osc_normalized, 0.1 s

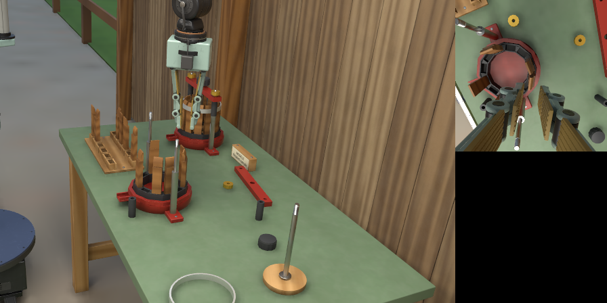R 947 251 274, 1 1 -100, 80 60 1, 25. Base. Camera 1955 -819 832, -57 72 -40, 76 65 9

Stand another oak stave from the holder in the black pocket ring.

[-0.132, 0.019, 0.049, 0.000, -0.001, 0.059, 0.61, 0.000, 0.000, 0.000]
